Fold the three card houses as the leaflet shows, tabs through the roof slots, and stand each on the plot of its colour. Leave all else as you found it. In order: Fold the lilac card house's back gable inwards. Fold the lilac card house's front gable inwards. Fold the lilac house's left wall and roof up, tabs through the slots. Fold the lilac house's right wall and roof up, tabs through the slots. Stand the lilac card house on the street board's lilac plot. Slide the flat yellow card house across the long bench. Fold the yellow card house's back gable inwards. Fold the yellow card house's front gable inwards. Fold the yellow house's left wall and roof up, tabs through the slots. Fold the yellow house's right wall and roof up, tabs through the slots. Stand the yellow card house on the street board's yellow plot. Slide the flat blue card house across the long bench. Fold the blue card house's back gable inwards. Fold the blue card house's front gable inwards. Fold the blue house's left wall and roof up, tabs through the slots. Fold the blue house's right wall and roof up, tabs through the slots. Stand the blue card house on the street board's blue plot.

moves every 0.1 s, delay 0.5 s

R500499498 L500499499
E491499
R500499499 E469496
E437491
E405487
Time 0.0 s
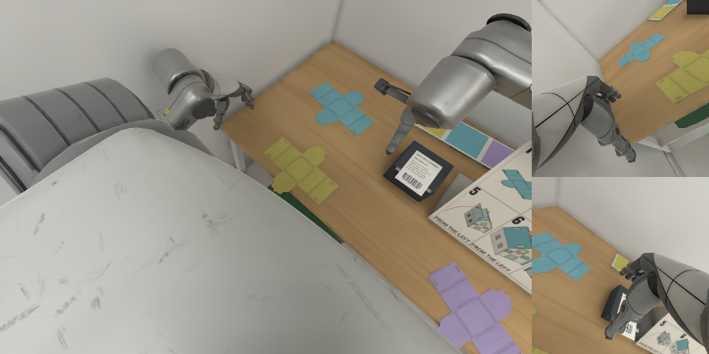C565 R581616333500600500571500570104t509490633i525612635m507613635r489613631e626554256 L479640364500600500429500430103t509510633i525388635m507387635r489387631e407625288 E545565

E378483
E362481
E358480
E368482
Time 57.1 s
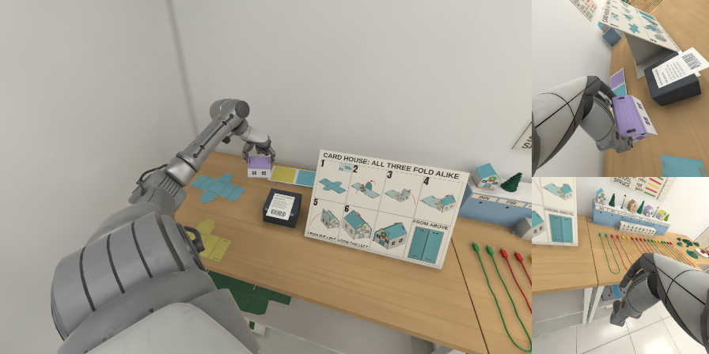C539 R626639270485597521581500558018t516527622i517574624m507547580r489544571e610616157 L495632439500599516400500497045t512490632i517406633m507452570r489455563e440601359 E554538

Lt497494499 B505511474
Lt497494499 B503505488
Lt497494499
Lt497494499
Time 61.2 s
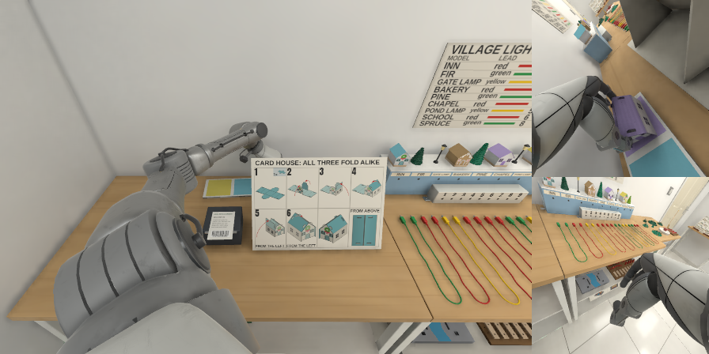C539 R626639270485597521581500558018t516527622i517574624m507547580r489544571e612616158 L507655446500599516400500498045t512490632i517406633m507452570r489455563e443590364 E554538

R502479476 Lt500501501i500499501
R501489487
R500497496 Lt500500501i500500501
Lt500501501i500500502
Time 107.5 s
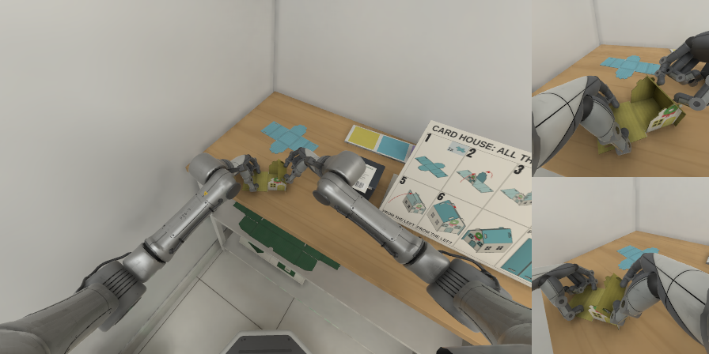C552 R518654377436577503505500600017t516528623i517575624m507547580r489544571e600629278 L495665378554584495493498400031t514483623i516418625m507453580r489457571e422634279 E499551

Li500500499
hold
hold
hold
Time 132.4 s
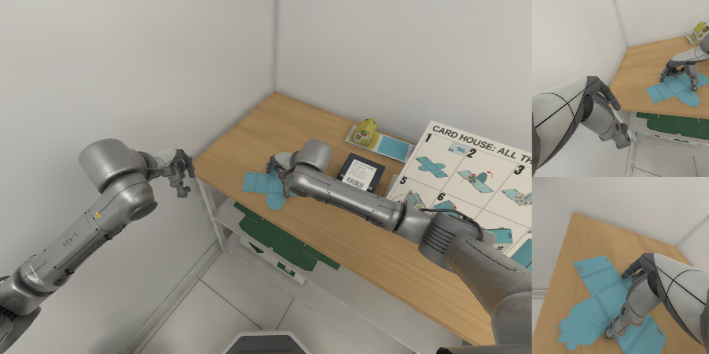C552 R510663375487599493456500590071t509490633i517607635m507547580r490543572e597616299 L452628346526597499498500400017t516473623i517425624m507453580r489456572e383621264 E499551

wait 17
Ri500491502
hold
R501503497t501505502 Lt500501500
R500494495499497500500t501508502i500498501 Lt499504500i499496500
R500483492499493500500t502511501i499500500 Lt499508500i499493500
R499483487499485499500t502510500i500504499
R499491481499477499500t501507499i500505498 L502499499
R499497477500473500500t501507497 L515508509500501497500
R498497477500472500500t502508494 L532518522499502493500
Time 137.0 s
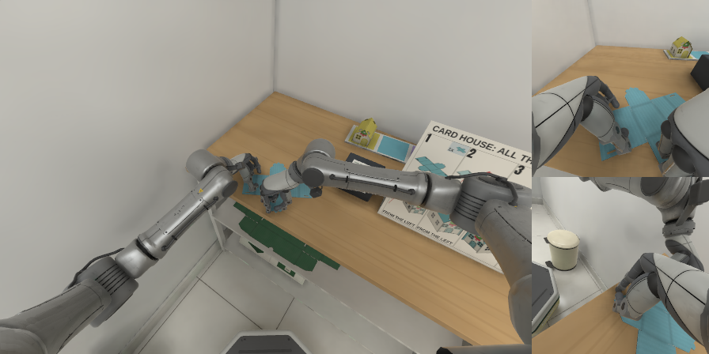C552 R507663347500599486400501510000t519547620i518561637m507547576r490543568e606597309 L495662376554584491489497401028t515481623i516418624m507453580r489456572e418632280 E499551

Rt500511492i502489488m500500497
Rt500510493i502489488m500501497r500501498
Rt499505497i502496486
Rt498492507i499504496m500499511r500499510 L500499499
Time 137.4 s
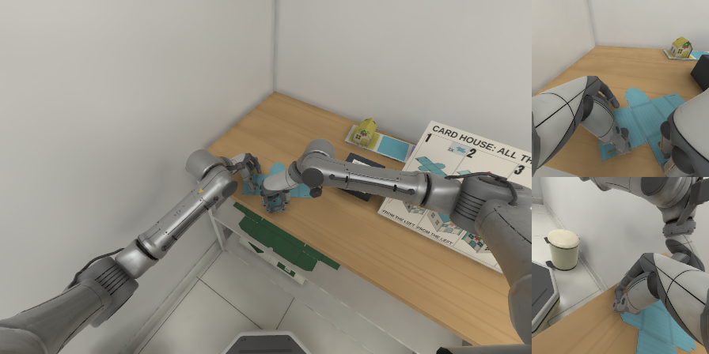C552 R508663347500599486400501509000t519545621i519561636m507547572r490543564e606597309 L495662376554584492489497401028t515481623i516418624m507453580r489456572e418632280 E499551

Rt497488508i499504497
Rt497484508i499505498
Rt497485504i499507498
Rt498487501i498510499
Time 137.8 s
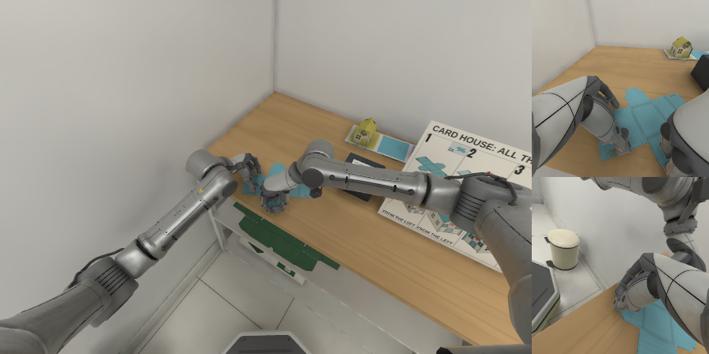C552 R508663347500599486400502510000t521552614i520558627m507548568r490545561e606598308 L495662376554584492489497401028t515481623i516418624m507453580r489456572e418632280 E499551

Rt498489501i498509500
Ri499506500
hold
Rt500499500 L500501498
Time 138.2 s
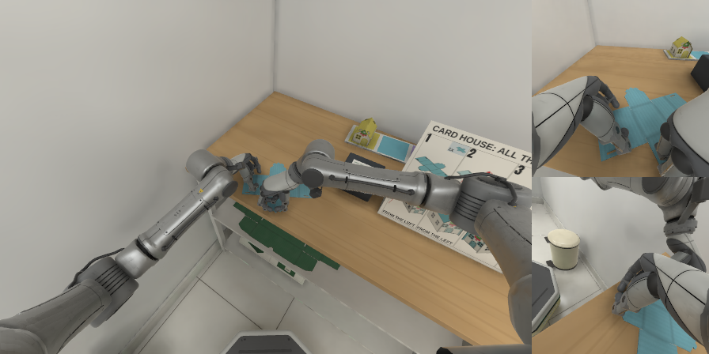C552 R508663347500599486400502510002t518538622i519565624m507547580r490543572e606598309 L495662376554584492489497401028t515481623i516418624m507453580r489456572e418632280 E499551

L499506494500498500500
L499509493500497500500
L500508495
L500506498
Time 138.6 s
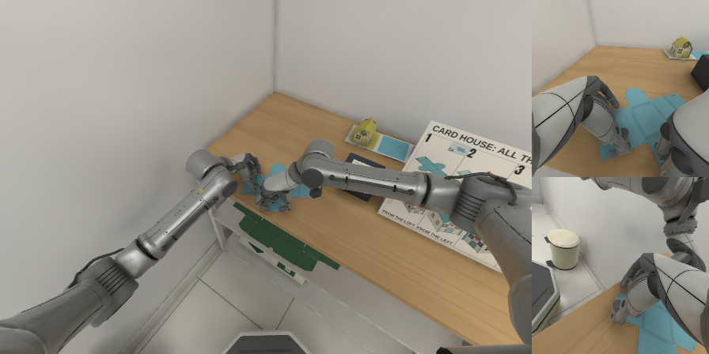C552 R508663347500599486400502510017t516527622i517574624m507547580r490543572e606598309 L495662376554584492489497401028t515481623i516418624m507453580r489456572e418632280 E499551

L499506499
L499508499i500499500
L499510499500500501500
L499511499
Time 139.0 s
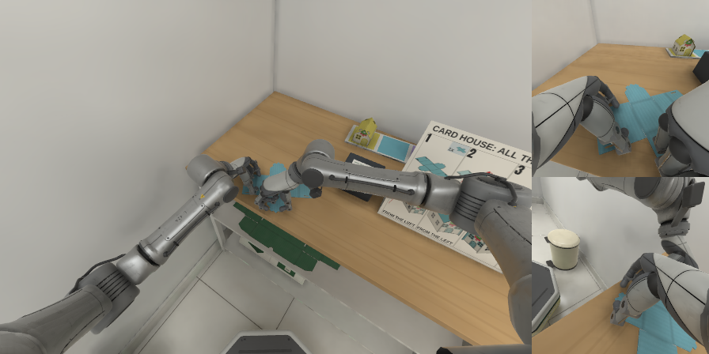C552 R508663347500599486400502510017t516527622i517574624m507547580r490543572e606598309 L495665374554584493491497400028t515481623i516418624m507453580r489456572e420634277 E499551

hold
L499511499i499498501
Li499498502
Lt500499502
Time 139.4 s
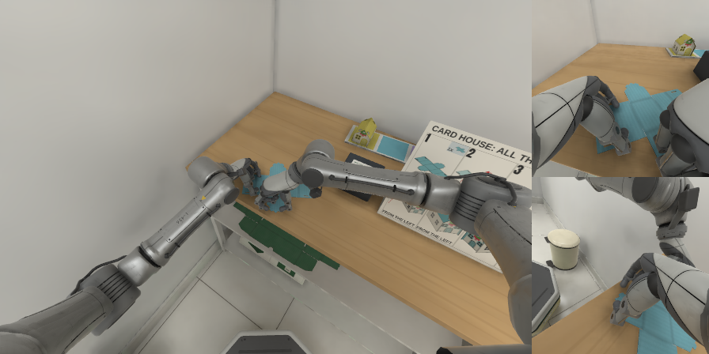C552 R508663347500599486400502510017t516527622i517574624m507547580r490543572e606598309 L496666375554584494491498400029t515481621i517419623m507453580r489456572e420634278 E499551

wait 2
R501501498500499500500 L498512498t500499503
R503503496500497500500 Li498497503
R503506498 Lt500498503
R503509501 Li498496503
R503507503 Li498496502
R503502504
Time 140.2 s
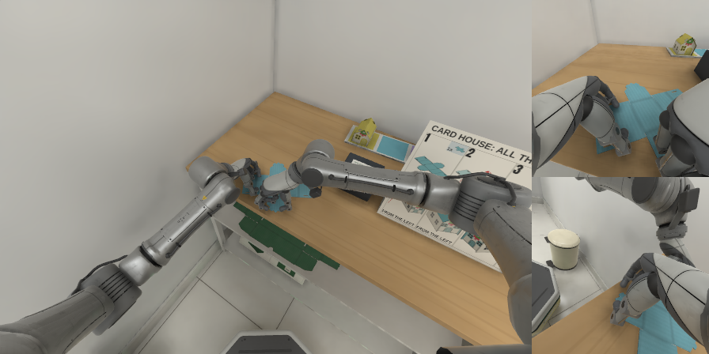C551 R508664347500599486400502509017t516527622i517574624m507547580r490543572e606598310 L496666375554584494492498400029t515481621i517419622m507453580r489456572e420634278 E499551

R504502504 L499513499
R504501504 L499512499i498496502
R503499503
R502496502
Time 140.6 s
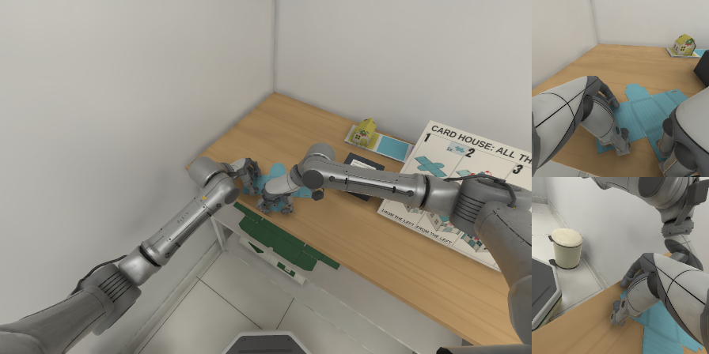C551 R509666347500599486400501507017t516527622i518574623m507547580r490543572e606598309 L495665375554584494491498400028t515481622i517419624m507453580r489456572e420634278 E499551

R502492502
R501489503
R501485505502500499500i499498500 Lt500500502i498495501
R502482507504500499500
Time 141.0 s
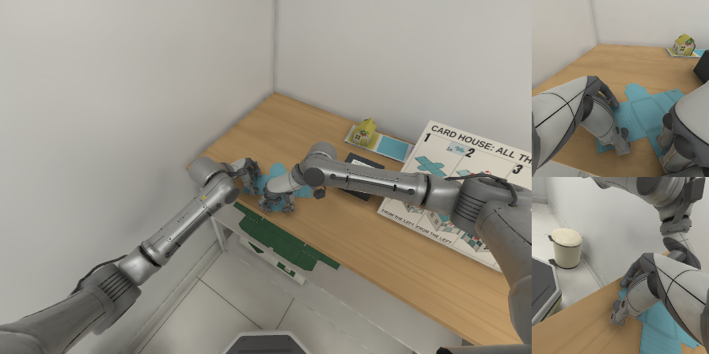C551 R510666348500599486400501507017t516527622i518575623m507547580r490543572e607598309 L496665375554584494491498400028t515481622i516419623m507453580r489456572e420634279 E499551

R502481511505500500500i499497500
R502482514505501500500i500496499 Li498495502
R502485518505501499500i500498499
R501487519505500499500i500500499
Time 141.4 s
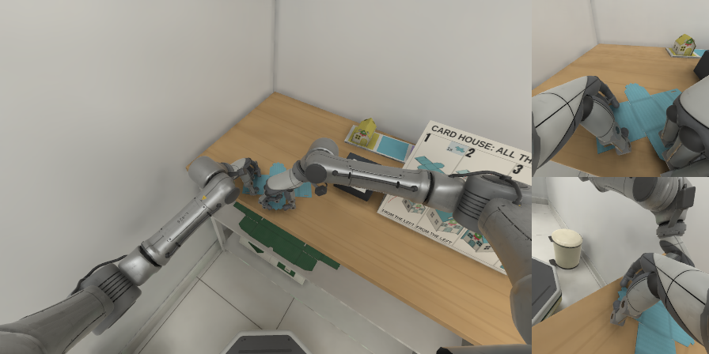C551 R511662349501599487400502507018t516527622i518576624m507547580r490543572e608596310 L496665375554584494492498400028t515480622i516418623m507453580r489456572e420634278 E499551

R499491521505500500500i500501500
R499496523504500500500 Lt500501502
R500503525
R500508526
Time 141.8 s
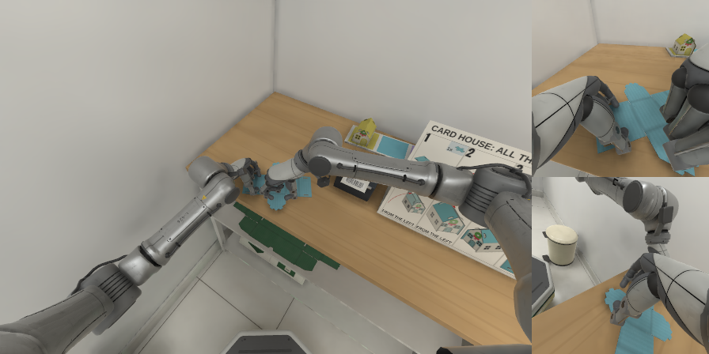C551 R512654355501600495400502507017t516527622i517573624m507547580r490543572e609592312 L495665375554584494492498400028t515480622i516418623m507453580r489456572e420634278 E499551

R500514523
R500518519 Lt500502502
R500518514
R500516509
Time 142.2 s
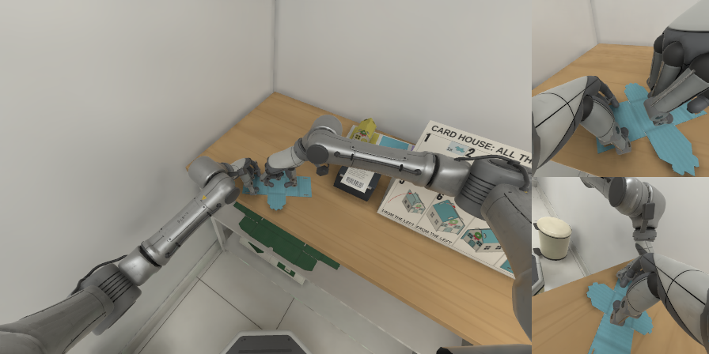C551 R512653365502600500400502507017t516527622i517574624m507547580r490543572e606590315 L495665375554584494492498400028t515480622i516418623m507453580r489456572e420634278 E499551

R500514506
R500512504
hold
R500502500
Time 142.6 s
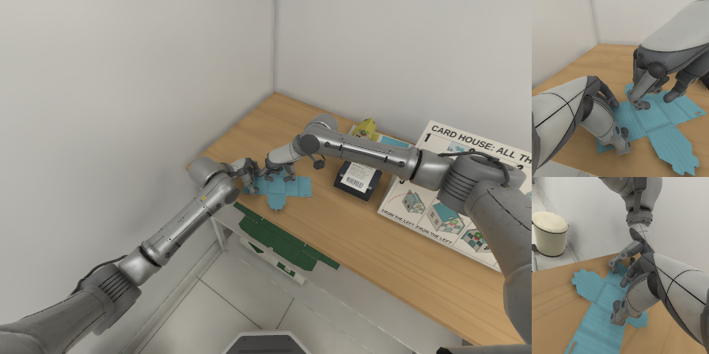C551 R512660373502600500400502507017t516527622i517574624m507547580r490543572e599592317 L496665375554584494492498400028t515480622i516418623m507453580r489456572e420634278 E499551

hold
hold
Lt499502502
Li498494502
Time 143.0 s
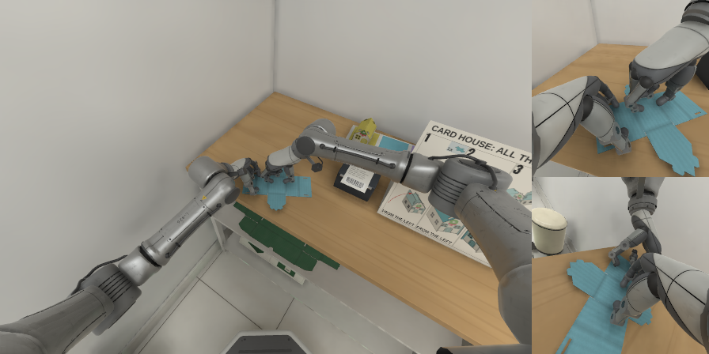C551 R512664375501600500400501507017t516527622i517574624m507547580r490543572e597594317 L496665375554584494492498400028t515480622i516418623m507453580r489456572e420634278 E499551

hold
Lt499503502
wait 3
R500498502 Li498494503
R499488514
R499478528
R500482538e477482519 Li498493502
R501494543
R501503543
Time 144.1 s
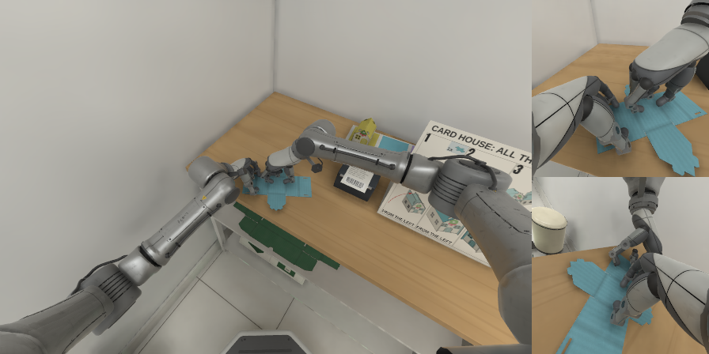C551 R512664375502600500400502507017t516527622i517574624m507547580r490543572e597594317 L496665375554584494492498400028t515480622i516418623m507453580r489456572e420634278 E499551

R501509537 Lt499503502
R500514523
R500515510 Li498492502
R501510502
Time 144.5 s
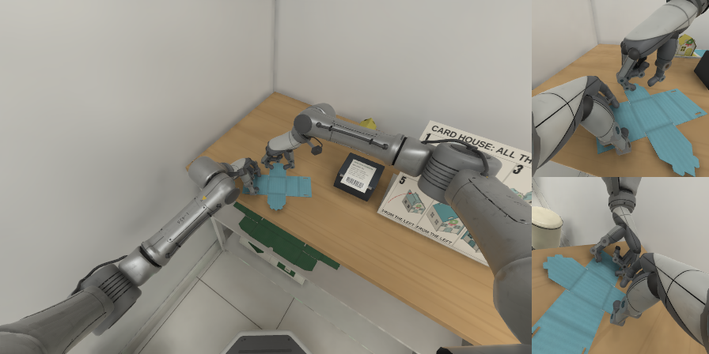C551 R512658391501600500400501507017t516527622i517574624m507547580r490543572e587588324 L495665375554584494492499400028t515480622i516418624m507453580r489456572e420634278 E499551

hold
Lt499504502
hold
hold
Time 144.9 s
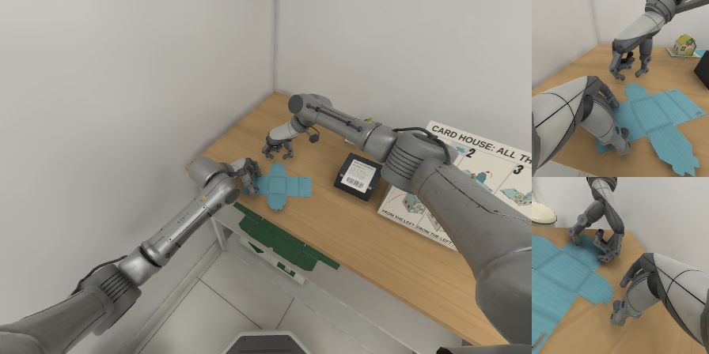C552 R513663401501600499400501507017t516527622i517574624m507547580r490543572e573588327 L496665375554584494492498400028t515481622i516418624m507453580r489456572e420634278 E499551

hold
R499501501 Li498492502
R499502502
hold
R499500500
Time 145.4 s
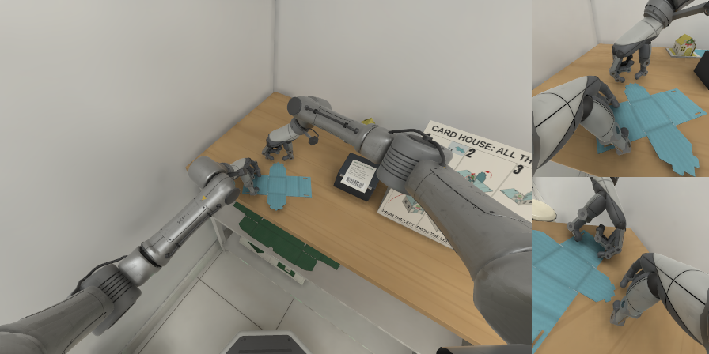C552 R513664401502600500400502507017t516527622i517574624m507547580r490543572e572588327 L496665375554584494492498400028t515480622i516418623m507453580r489456572e420634278 E499551

Li498491502
hold
R500497497
R499487485
R498480471499500500500
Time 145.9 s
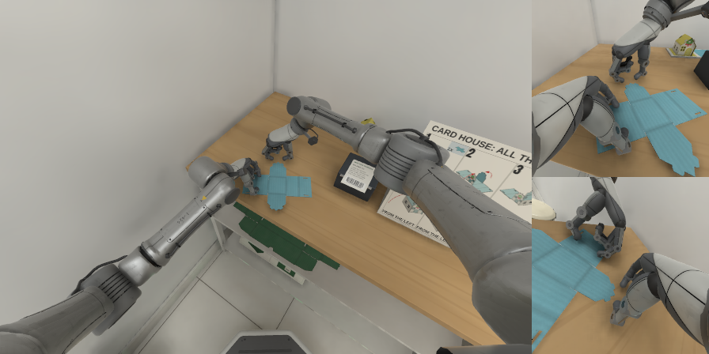C552 R512664402502600500400502507017t516527622i517574624m507547580r490543572e571588328 L496665375554584494492498400028t515480622i516418623m507453580r489456572e420634278 E499551

R498485459498500500500e544499489 Lt499505502
R497493453496500500500
R497499449495499501500
R496501448494499501500
R496501449494500501500 Lt499505501
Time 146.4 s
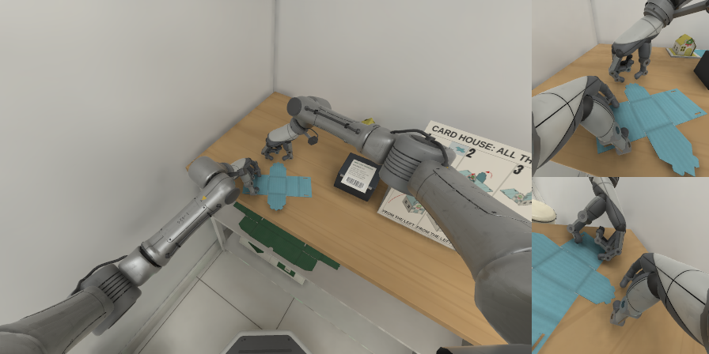C552 R512661397502600500400502507017t516527622i517574624m507547580r490543572e582588325 L496665375554584494492498400028t515480622i516418623m507453580r489456572e420634278 E499551

R496501449494500501500
R497503450495499501500e519505487
R497506454495499500500 Lt499505502i498490502
R497514466
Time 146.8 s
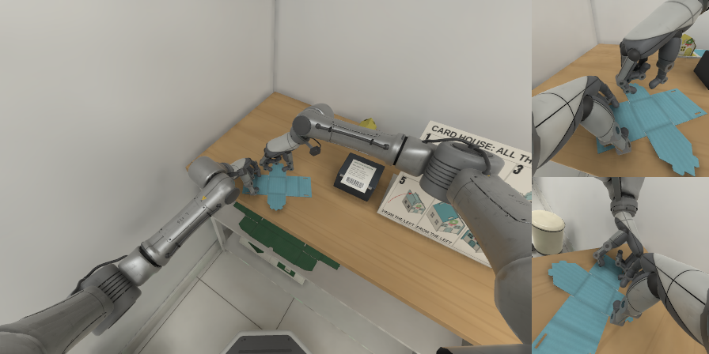C551 R511658377502600496400502506017t516527622i517574624m507547580r490543572e597590319 L496665375554584494492498400028t515480622i516418623m507453580r489456572e420634278 E499551

R498520480498500500500
R499514491 L499513499
R500505497 Lt499506502
hold
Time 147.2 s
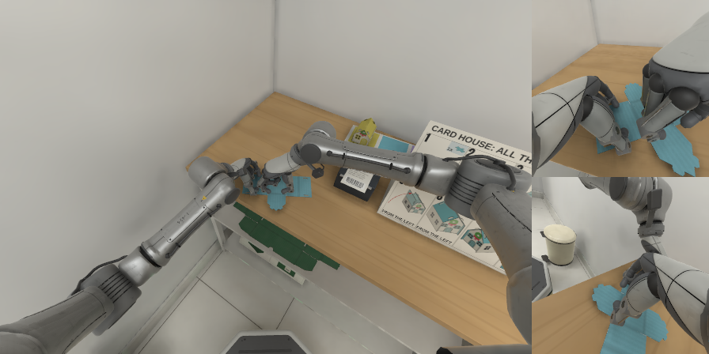C551 R509658355501599489400502506017t516527622i517574624m507547580r490543572e606592313 L495665375554584494492499400029t515481622i516418623m507453580r489456572e420634278 E499551

hold
R500505502
R501509503
R503507504 Lt499505503i497490503
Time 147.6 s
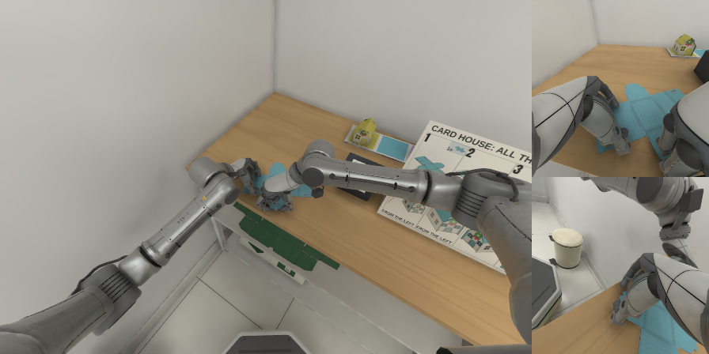C551 R509664347501599487400502506017t516527622i517574624m507547580r490543572e606596311 L496665375554584494492499400029t515481622i516418623m507453580r489456572e420634278 E499551

R504503504
R504502504
R503502503
R503499502
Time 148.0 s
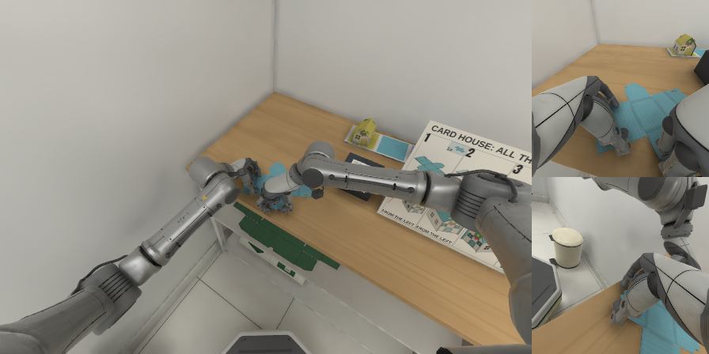C551 R509666347501599487400502506017t516527622i518574623m507547580r490543572e606597311 L496665376554584494492498400029t515481622i516418623m507453580r489456572e420634278 E499551

R503496502i499501501 Lt499506503
R502493503
R501489503
R501486505501500500500i500498500
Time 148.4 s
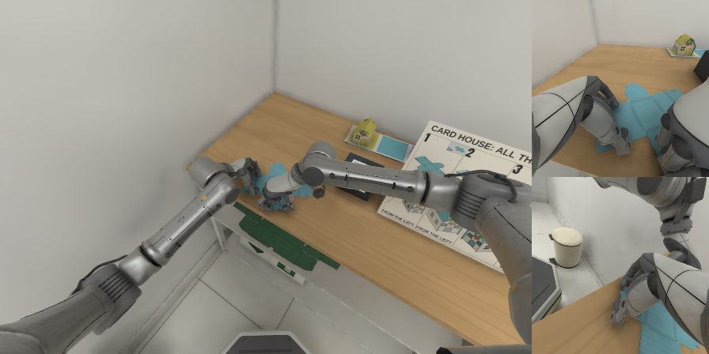C551 R510666349501599487400502506017t516527622i518574623m507547580r490543572e606597311 L496665376554584494491499400029t515480622i516418623m507453580r489456572e420634279 E499551

R501483507503500500500i500497499
R502482510504500500500 Li498490502
R502482514505501500500i500497499
R501484517505500500500i500497499
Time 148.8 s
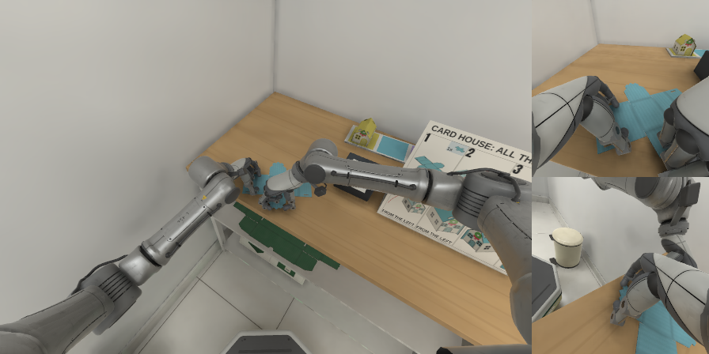C551 R511663349501599487400502506018t516527622i517577624m507547580r490543572e607595311 L496665376554584494492498400029t515480622i516418623m507453580r489456572e420634279 E499551

R500487519505500499500 L499513498
R499492521505500499500
R499496523504500500500 Lt499507502
R500502525
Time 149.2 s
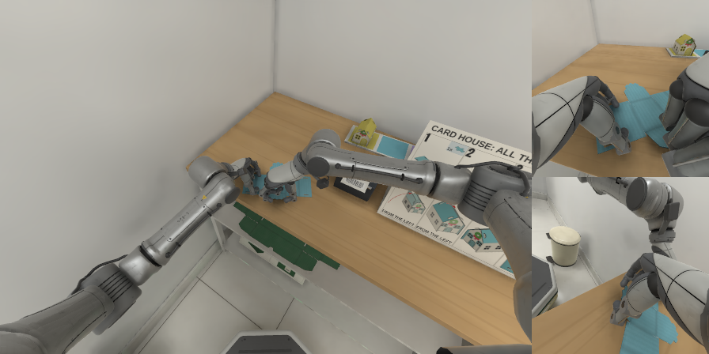C551 R512656354501600493400502506017t516527622i517575624m507547580r490543572e609591312 L496665376554584494492498400029t515481622i516418623m507453580r489456572e420634279 E499551

R500508526
R499515523
R500519519i499500500
R500519514i499501500
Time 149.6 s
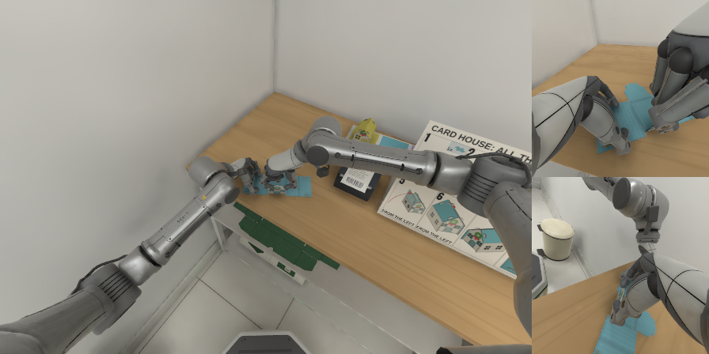C551 R511652361502600499400502506017t516527622i518573623m507547580r490543572e607589314 L496665375554584494491498400029t515480622i516418623m507453580r489456572e420634278 E499551

R500517509
R500514505
R500511504i500501501 Li497489503
R500507502
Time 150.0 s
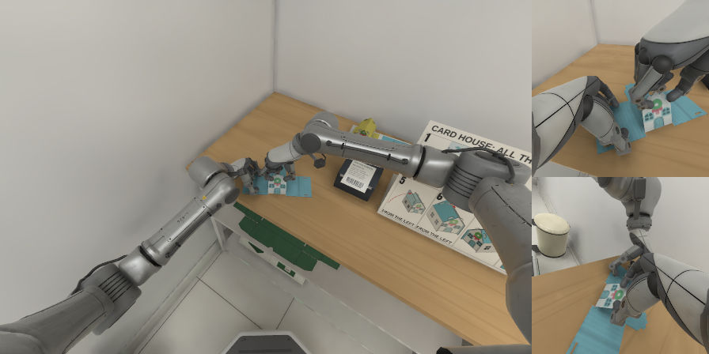C551 R512658372502600499400502506017t516527622i518573623m507547580r490543572e600590318 L496665375554584494491498400029t515481622i516418623m507453580r489456572e420634278 E499551

hold
Ri500501500 Lt499507503
hold
hold
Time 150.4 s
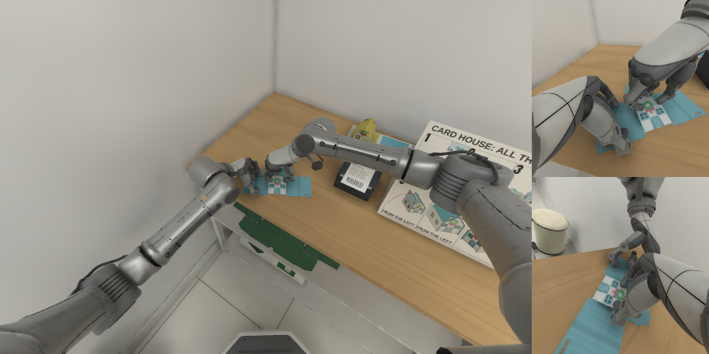C551 R512664375502600500400502506017t516527622i517574623m507547580r490543572e597593318 L496665375554584494491498400029t515481622i516418623m507453580r489456572e420634278 E499551

hold
hold
Ri499500501
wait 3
R500499503
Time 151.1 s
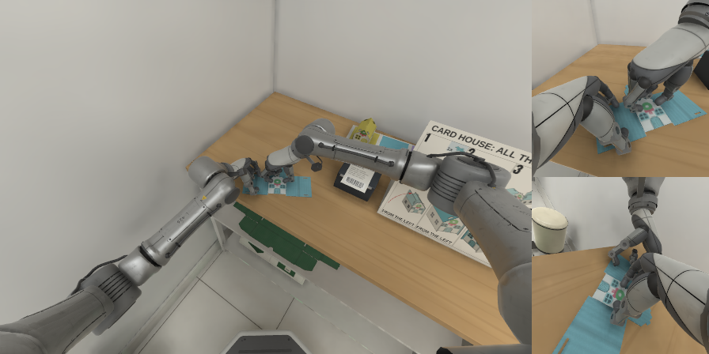C551 R512664376501600500400501506017t516527622i517574623m507547580r490543572e596593318 L496665375554584494491499400029t515480622i516418624m507453580r489456572e420634278 E499551

R500489514
R500479527i500501501
R500483538i500500499 Li498490502
R500493544
R500503543
R500509537
R500513523
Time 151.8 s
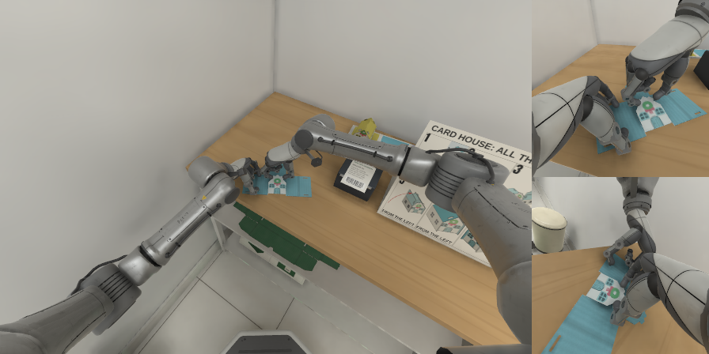C551 R512660382502600500400502506018t516527622i517575624m507547580r490543572e594590321 L495665375554584494491499400029t515480622i516418624m507453580r489456572e420634278 E499551

R500515510i500500501 Lt499508502
R501510503 L499513498
hold
hold
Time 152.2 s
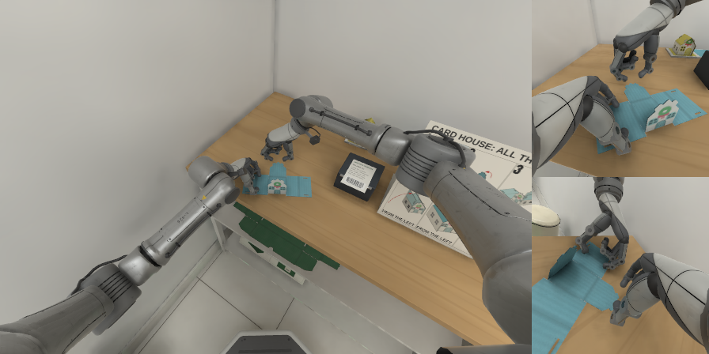C552 R512660399501600499400501506017t516527622i517574623m507547580r490543572e576587327 L496665375554584494491498400029t515481622i516418624m507453580r489456572e420634278 E499551

hold
R501505498
R503509496 Li497490502
R504507495
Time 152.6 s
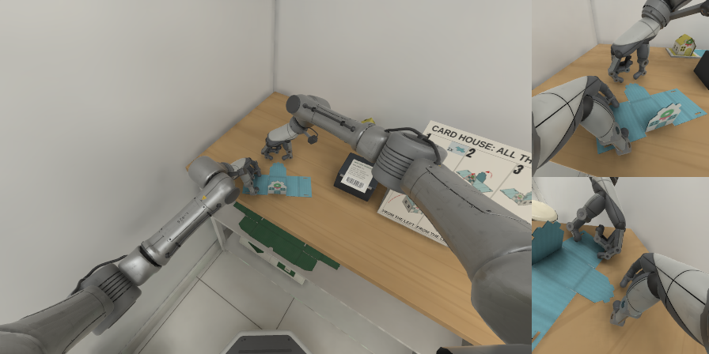C552 R512664402502600500400502506018t516527622i517575624m507547580r490543572e570588328 L496665375554584494491498400029t515481622i516418624m507453580r489456572e420634278 E499551

R504503495
R504503496e505499499
R503503497
R503500498
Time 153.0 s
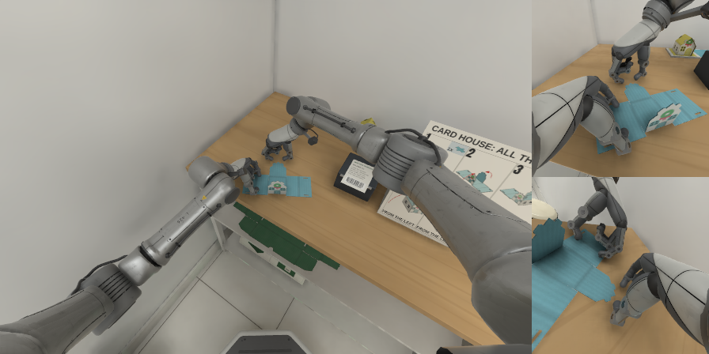C552 R513666401502600500400502506017t516527622i517574624m507547580r490543572e571589327 L496665375554584494491499400029t515481622i516418624m507453580r489456572e420634278 E499551

R502497498
R501493498i500499500
R501489497
R501486495i500498499
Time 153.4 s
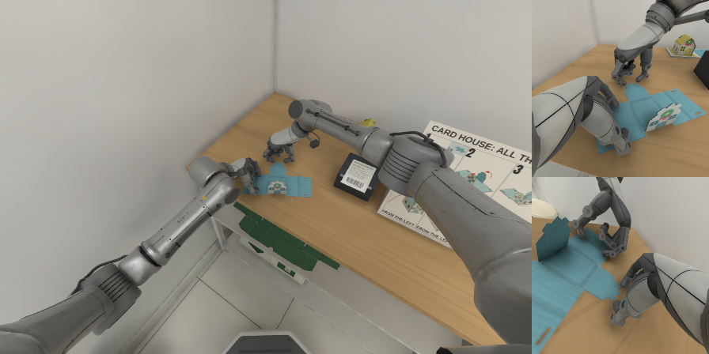C551 R514666400501600500400501506018t516527622i517575623m507547580r490543572e574589327 L496665375554584494491499400029t515481622i516418624m507453580r489456572e420634278 E499551

R501484493i501497499
R500483489i501496498
R500483485i501495498 Lt499507502
R500485481i501495498
